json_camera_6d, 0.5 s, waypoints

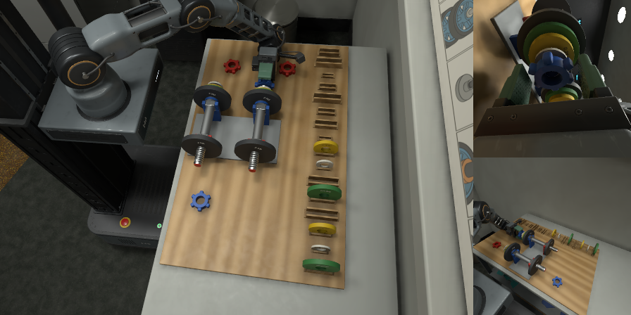R 86 -224 1134, -15 88 -44, -7 -46 -89, 67. Base. Camera 1006, -7 -46 -89
{"arm": {"position": [0.086, -0.224, 1.134], "rotation": [0.987, 0.101, -0.129, -0.069, -0.457, -0.887], "gripper": 0.067}, "base": [0.000, 0.000, 0.000]}

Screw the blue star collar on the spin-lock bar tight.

{"arm": {"position": [0.086, -0.224, 1.135], "rotation": [0.986, 0.096, -0.137, -0.079, -0.455, -0.887], "gripper": 0.018}, "base": [0.000, 0.000, 0.000]}
